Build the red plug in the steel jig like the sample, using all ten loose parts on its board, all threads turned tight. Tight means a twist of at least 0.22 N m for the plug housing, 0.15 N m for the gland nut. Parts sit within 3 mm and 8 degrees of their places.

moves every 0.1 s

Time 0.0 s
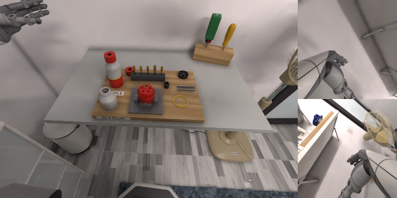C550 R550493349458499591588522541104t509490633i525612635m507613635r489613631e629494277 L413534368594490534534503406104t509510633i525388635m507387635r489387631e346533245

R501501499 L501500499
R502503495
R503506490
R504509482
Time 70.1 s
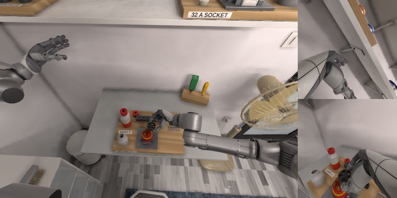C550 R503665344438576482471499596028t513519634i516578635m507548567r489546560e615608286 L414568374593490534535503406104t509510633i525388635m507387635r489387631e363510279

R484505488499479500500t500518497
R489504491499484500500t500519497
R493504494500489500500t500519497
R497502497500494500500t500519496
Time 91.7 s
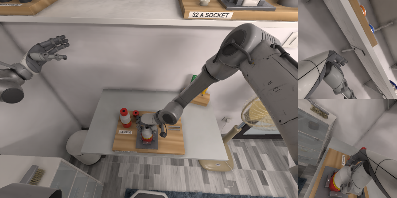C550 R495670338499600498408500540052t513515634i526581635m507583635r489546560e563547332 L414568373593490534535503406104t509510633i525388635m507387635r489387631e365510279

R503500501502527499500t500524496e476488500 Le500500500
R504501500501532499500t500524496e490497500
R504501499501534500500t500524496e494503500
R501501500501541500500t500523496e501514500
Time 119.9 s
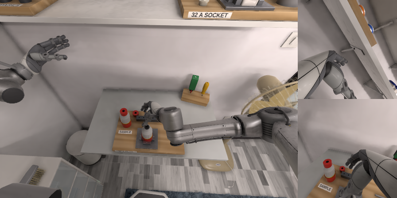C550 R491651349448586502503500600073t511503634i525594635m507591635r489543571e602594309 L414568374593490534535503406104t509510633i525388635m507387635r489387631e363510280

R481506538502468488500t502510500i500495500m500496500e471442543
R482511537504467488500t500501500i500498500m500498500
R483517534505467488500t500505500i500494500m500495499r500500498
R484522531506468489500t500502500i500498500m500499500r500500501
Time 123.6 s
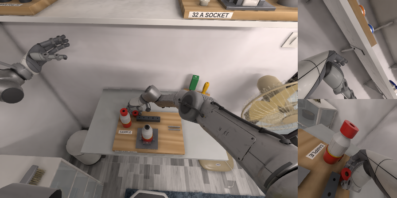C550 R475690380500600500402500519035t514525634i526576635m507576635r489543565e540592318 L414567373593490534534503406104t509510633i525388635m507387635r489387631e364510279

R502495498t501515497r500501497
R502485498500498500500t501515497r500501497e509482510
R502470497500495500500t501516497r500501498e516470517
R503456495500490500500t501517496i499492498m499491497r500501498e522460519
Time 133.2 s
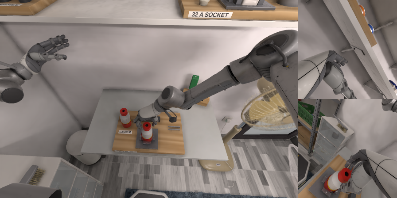C550 R495656338500600501402500481051t513517634i525584636m507584635r489544571e582551329 L414567373593490534535503406104t509510633i525388635m507387635r489387631e364510279

R502501500499438500500
R501500499499438500500
R500500499499437500500e438505507
R499500498500437499500
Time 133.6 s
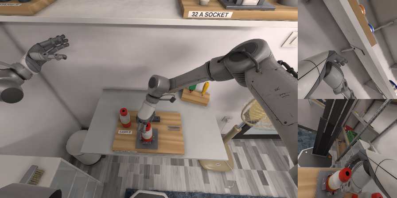C550 R496657338500600500442500418051t513517634i525584636m507584635r489544571e565557331 L414567373593490534535503406104t509510633i525388635m507387635r489387631e363510279

R499500498500438499500
R500500498500438499500
R501500498500438499500e448500494
R501499498501437499500e454498494
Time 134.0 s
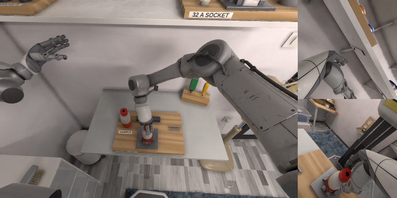C550 R496657338499600500526500403051t513517634i525584636m507584635r489544571e544557330 L414568373593490534534503406104t509510633i525388635m507387635r489387631e364510279

R500500498501437499500
R500500499501442499500t501504500i500496500m500496500
R500500498500452498500t501505500i500494500m500495500e479489495
R500500498500467499500t501505500i500494500m500495500
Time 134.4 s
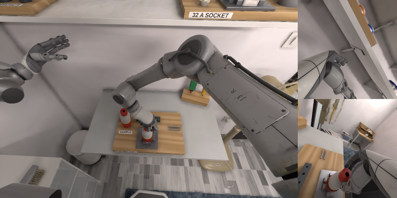C550 R496657338500600500592500460045t514520634i525581636m507581635r489544571e532552328 L414568373594490534534503406104t509510633i525388635m507387635r489387631e364510279

R501501499501484499500t501504500i500494500m500495500
Rt501504500i500494500m500495500
R501502499500500500500t500499500i500494500m500495500
Rt500503499i500498499m500498499
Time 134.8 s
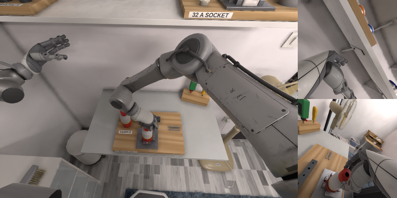C550 R496657338500600500596500474037t514522634i526575636m507576636r489544571e530552327 L414567373594490534534503406104t509510633i525388635m507387635r489387631e364510279

Rt501511498i499495498m500496498r500500498
Rt502518497i499493498m500494498r500500497
Rt502519496i499491498m500492497r500500497
R501500498500502500500t501519496i499490498m500491497r500500497
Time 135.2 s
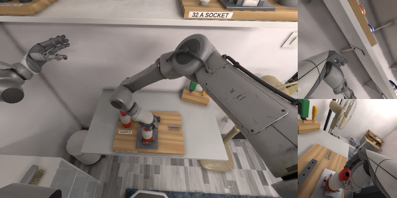C550 R496657338500600500596500473035t514524634i526574635m507576635r489544569e530552327 L414568373593490534534503406104t509510633i525388635m507387635r489387631e364510279

R501500498500514500500t501518496r500500497
R501501499500529500500t501518496r500500497
R501501500500545500500t501518496r500501497
R501501499500556500500t501518496r500501497
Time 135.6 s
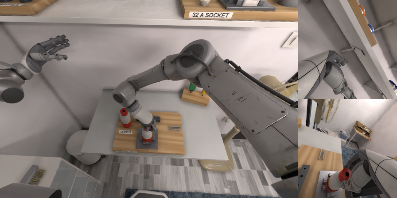C550 R496657338500600500586500448035t514524634i526574635m507575635r489544565e535557328 L414567373593490534534503406104t509510633i525388635m507387635r489387631e364510279

R501501499500561500500t501518496r500501497
R502501499501562501500t501518496r500501497
R502501500501562501500t501518496
R502501499500563501500t501518496r500501499
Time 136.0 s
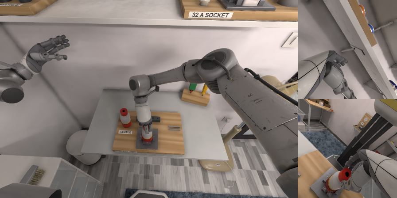C550 R496657338501600501507501400035t514524634i526574635m507575635r489545561e553563330 L414568373594490534534503406104t509510633i525388635m507387635r489387631e364510279

R501501499500563501500t501518496
R502501500500563501500t501518496e561497495
R502501500501562501500t501518496r500501500
R502501499501562501500t501518496
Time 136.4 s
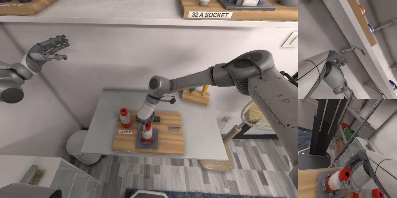C550 R496657338502600500427501431035t514524634i526574635m507575635r489546560e576563329 L414567373594490534534503406104t509510633i525388635m507387635r489387631e364510279

R501501499501562502500t501518496
R501501499501562502500t501518496
R500501498501562501500t501518496
R499501498500562501500t502518496e456443512
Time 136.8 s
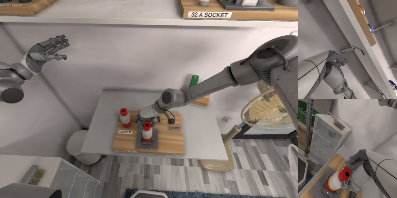C550 R495657338501600499401501512035t514524634i526574635m507575635r489547560e582550329 L414567374594490534534503406104t509510633i525388635m507387635r489387631e363510279

R499500499501562501500t502519496e450457510
R502500500502562500500t502519496e470491505 Le500499500
R504501499502562499500t502519496e496528501
R507502497501562498500t502519496m499492498e500547499
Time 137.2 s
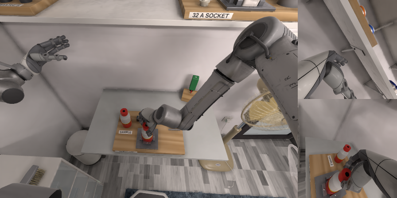C550 R495657339498600499446500584035t514524634i526574636m507575635r489547560e572546331 L414568373593490534534503406104t509510633i525388635m507387635r489387631e364510279

R506502497501562498500t502519496e484542500
R503502497501561498500t502519496e469534500
R500502497501552498500t502519496
R499501497501541498500t501514497i499492498m500494498e476521498
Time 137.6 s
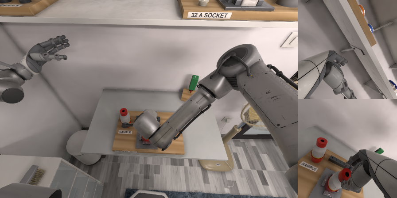C550 R496658339499600499525501597034t514524634i526574636m506575635r489547560e564562331 L414568374593490534535503406104t509510633i525388635m507387635r489387631e364510279

R501501497501524499500t500505499i500497499m500498499
R502500498t500499500i500501500m500501500
hold
R501500499500497499500i499501500m500501500
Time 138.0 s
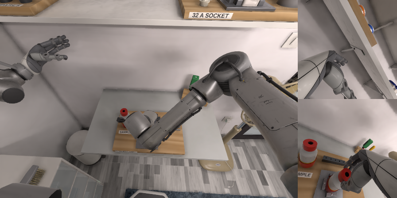C550 R496658338499600500545500589037t514522634i527575636m506576635r489547560e561565330 L414568373594490534534503406104t509510633i525388635m507387635r489387631e364510279

R501500499500485499500t500499500i500501500m500501500
R500500499500470500500t500498500i500503500m500503500e514480503
R501500499500455501500t499494500i500508500m500506500r500499503e524470503
R502500500500444501500m500507500r500497506
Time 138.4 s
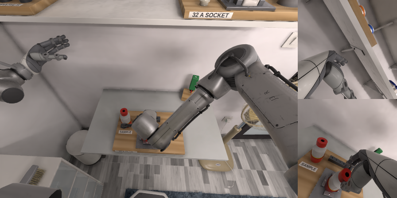C550 R496657338500600500519500598042t514520634i526578636m507578635r489547561e565559331 L414568374593490534534503406104t509510633i525388635m507387635r489387631e364510279

R502500499500438501500t500498500r500497507e537469498
R502501498500437501500r500498506
R501500499500437501500r500500504e531475495
R502501499499437501500r500500503
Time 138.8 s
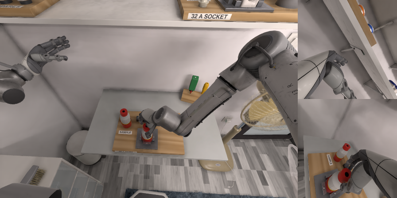C550 R495658338500600500430500572051t513517634i526584636m507584635r489543569e577550330 L414568374594490534534503406104t509510633i525388635m507387635r489387631e363510280

R502500499499437500500
R502499499499437500500
R503500499499437500500
R503501499499438501500
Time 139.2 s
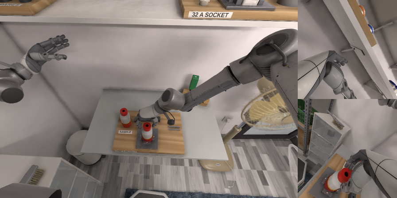C550 R495657338501600500400501492051t513517634i526584636m507584635r489543571e583550329 L414567373593490534535503406104t509510633i525388635m507387635r489387631e363510279

R501501499499437501500
R500500499499437500500
R500499499500437499500
R500500499500438499500
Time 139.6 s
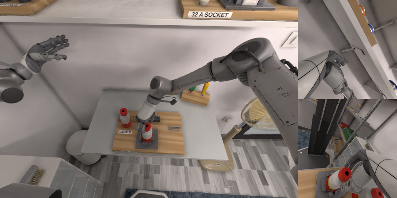C550 R495657338500600501443500418051t513517634i526584636m507584635r489543571e568556331 L414567373593490534535503406104t509510633i525388635m507387635r489387631e363510278

R501500498500438499500
R501500498499438499500
R501500499500437499500e444503495
R500500498500437499500
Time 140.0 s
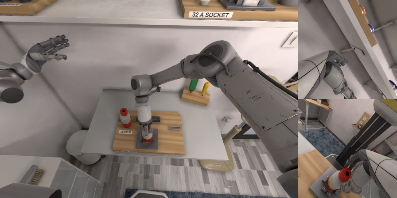C550 R496657338499600500515500401051t513517634i526584636m507584635r489543571e546558330 L414567373593490534534503406104t509510633i525388635m507387635r489387631e364510278

R501500498501438499500e458495494
R501500499501439498500t500502500i499498500m500498500
R501500499501447499500t501505500i499494500m500495500e476488495
R501500499500458499500t501505500e486492497
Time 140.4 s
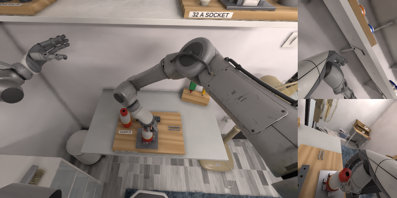C550 R496657338499600500589501454047t513519634i525581636m507582635r489543571e533554328 L414568373593490534534503406104t509510633i525388635m507387635r489387631e364510279

R501501499500476499500t501505500i500494500m500495500
Rt501504500i500494500m500495500
Rt501504500i500494500m500495500
Rt500501500i500498500m501500500
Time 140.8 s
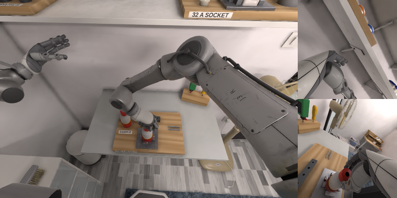C550 R496657338500600500596500473038t514523634i525576636m506577635r489543571e531553328 L414567373594490534534503406104t509510633i525388635m507387635r489387631e364510279

Rt501508498i500496499m500498499r500500499
Rt501516497i499493498m500494498r500500497
R501501498500502500500t502519495i499490497m499491497
R501501499500514500500t501518496r500500497
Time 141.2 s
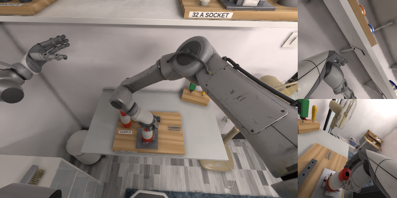C550 R496657338500600500596500472036t514525634i526576636m507577635r489544569e531553327 L414567373593490534534503406104t509510633i525388635m507387635r489387631e364510279

R501501499501529500500t501519495i499489497m500491497r500500497
R501501499501545500500t501519496r500500497
R502500500500556501500t501519496r500501497
R502501500500561501500t501519496r500501497
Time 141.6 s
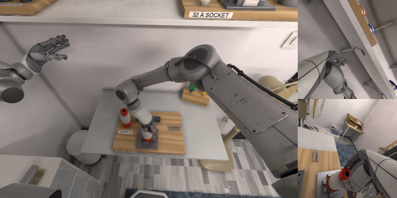C550 R496658338501600501574500433035t514525634i526575635m507576635r489544565e539560329 L414567373593490534534503406104t509510633i525388635m507387635r489387631e364510279

R502501500500562501500t501519496r500501497
R501501499500562501500t502519496r500501497
R501501499500563501500t502519496
R501501499500563501500t502519496r500501499e559502498
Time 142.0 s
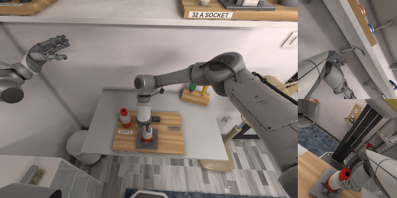C550 R496658338501600500496500400035t514525634i526575635m507576635r489545561e560566330 L414567373594490534534503406104t509510633i525388635m507387635r489387631e364510279

R502501499500562501500t502519496i498489498r500501499
R502501499500562501500t502519495
R502501499501562501500t502519495
R501501499501563501500t502519495
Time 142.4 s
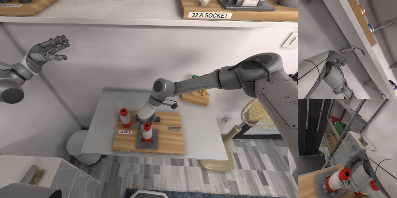C550 R496658338502600500414501448035t514525634i526575636m507576635r489546560e582564327 L414568373594490534534503406104t509510633i525388635m507387635r489387631e363510279

R501501498501562502500t502519495
R499501498500562502500t502519495
R499500498500562502500t502519495e448435514
R499500499501562501500t502519496e440451511
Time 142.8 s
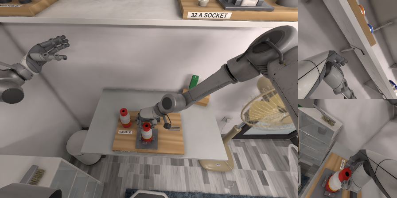C550 R494658338499600498405500532035t514524634i526575636m507576635r489546560e576545330 L414568374594490534534503406104t509510633i525388635m507387635r489387631e363510279

R501500501502563500500t502520496e461487505
R504501500502563499500t502520496e492524502
R506502498501563498500t502520495e500543500
R507502497500562498500t502520495m500492498e484540500
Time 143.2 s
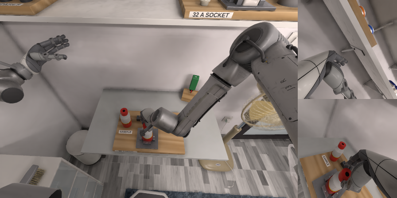C550 R495658339498600499455500589035t514524634i526574636m507576635r489546560e570549332 L414567373593490534534503406104t509510633i525388635m507387635r489387631e364510279

R503502497501560498500t502520495e470533500
R500502496501552498500t502520495e468526499
R499501496501541498500t502515497i499493498m500494498e475521498
R501501497501524499500t500505499i500497499m500498499e486510499
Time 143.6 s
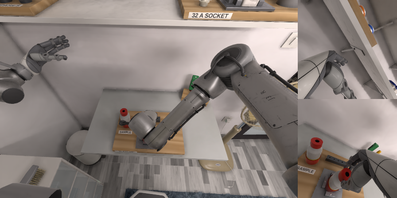C550 R496658338499600499537501593035t514524634i526575636m507576635r489546560e560561331 L414568374593490534535503406104t509510633i525388635m507387635r489387631e364510279

R502500498t500499500i500501500m500501500
hold
R501500499500498499500m500501500
R500500499500486499500t500499500i500501500m500501500
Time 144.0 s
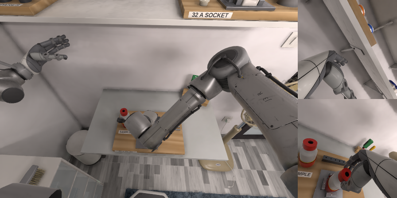C550 R496658338499600500544500590039t514522634i526576636m507577635r489546560e558562331 L414567373594490534534503406104t509510633i525388635m507387635r489387631e364510279

R500500499500470500500t500498500i500503500m500503500
R501500499500454501500t499494500i500508500m500506500r500499503e524474502
R502500499500444501500t499495500r500498506
R502500499500439501500t500498500r500497507e537472498
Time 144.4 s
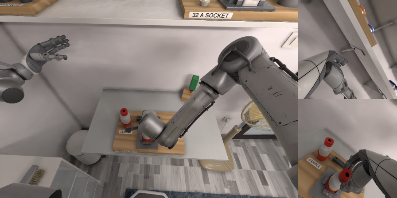C550 R496658338500600500488500599050t513517634i526583636m507583635r489545563e566554331 L414568374594490534534503406104t509510633i525388635m507387635r489387631e364510279

R502501499500438501500r500499506e545483494 Le501499501
R502500499500437501500r500500505
R502501499500437501500r500500503
R502499499500436500500r500500502
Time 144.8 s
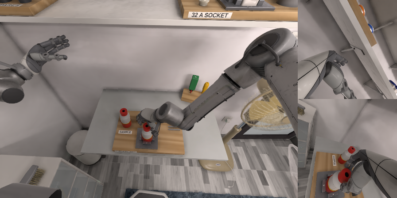C550 R495658338500600500416500555051t513517634i526584636m507583635r489544570e580549329 L414568373594490534534503406104t509510633i525388635m507387635r489387631e363510279

R502500499499437500500
R502500499499437500500e501514499
R502501499499438500500
R503501500499437500500
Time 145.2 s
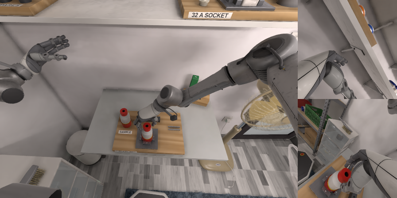C550 R495658338501600501404501471051t513517634i526584636m507583635r489544571e581553329 L414568373593490534535503406104t509510633i525388635m507387635r489387631e363510279

R501500500499437500500
R500500499499438500500
R500500498499438499500
R500500499500437499500
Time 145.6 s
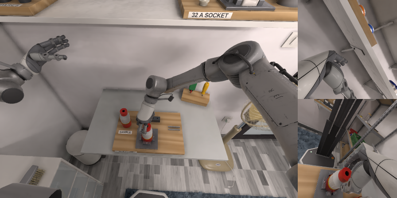C550 R496658338499600500461500408051t513517634i526584636m507583635r489544571e562558331 L414568373593490534535503406104t509510633i525388635m507387635r489387631e363510279

R500500499500437499500
R501500498500437499500
R501500498500438499500e450499494
R501500498501437499500
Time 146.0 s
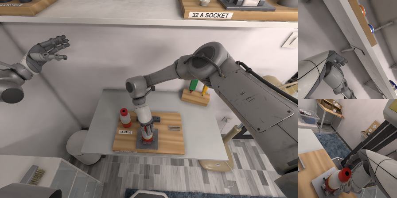C550 R496658338499600500546500411051t513517634i526584636m507584635r489544571e541558329 L414568373593490534534503406104t509510633i525388635m507387635r489387631e364510279

R501500499501439499500t500502500i499497500m500499501
R502499499501447498500t501505500i499494500m500495500e476487495
R501500498500458498500t501505500i500494500e489497497
R501501499500476499500t501505500i500494500m500494500
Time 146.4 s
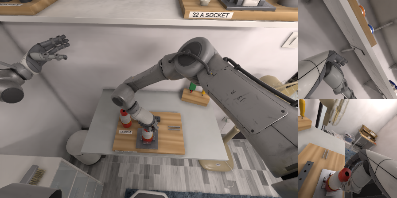C550 R496658338500600500594500466042t514521634i525579636m507580635r489544571e533554328 L414568373593490534534503406104t509510633i525388635m507387635r489387631e364510279

Rt501504500i500494500m500495500e500504500
Rt501504500i500499500m500495500
R501501499501500500500t500504499i500497499m500499499
Rt501511497i499494498m499496498r500500498
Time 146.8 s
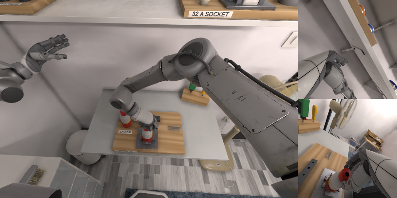C550 R496657338500600500596500473037t514523634i526577636m507576636r489544571e532555328 L414567373594490534534503406104t509510633i525388635m507387635r489387631e363510278

Rt501518496i499490498m499492497r500500497
R501501499500502500500t502521495i499489498m500490497r500500497
R501501499500513500500t502523494i499488497m500490497r500500497
R501501499500527500500t502524494i498487497m500488497r500500497
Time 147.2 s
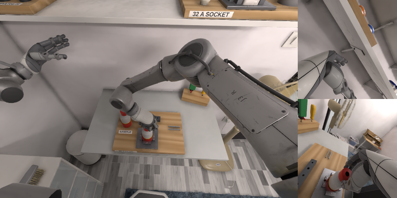C550 R496658338500600500596500471035t514525634i526575636m507576635r489544568e533556328 L414567373593490534534503406104t509510633i525388635m507387635r489387631e364510278

R501501499500542500500t502524494r500500497
R501501499500551501500t502524493r500501497
R501501499500556501500t502524493r500501497
R501501499500556501500t502524494r500501497
